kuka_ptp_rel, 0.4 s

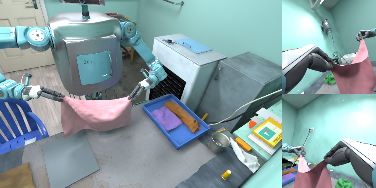R joints 47 103 -80 135 -124 -34 -133, 344 -232 335, 29 83 -47, 75 10 65, 0, tips 13 44 124, 21 50 125, 3 47 125. L joints 25 37 -25 115 93 -43 -20, 441 65 288, 5 -75 -66, -57 52 -64, 0, tips 16 -42 125, 23 -51 126, 3 -43 123. Torso joints 376. Base. Camera 945 -253 814, -62 46 -64, 53 84 9

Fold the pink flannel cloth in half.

R: PTP_REL {A1 -2.36, A2 2.87, A3 -2.31, A4 -1.33, A5 -9.61, A6 -6.10, A7 0.64}
L: PTP_REL {A1 -4.34, A2 2.37, A3 0.67, A4 6.62, A5 -5.23, A6 3.69, A7 0.11}
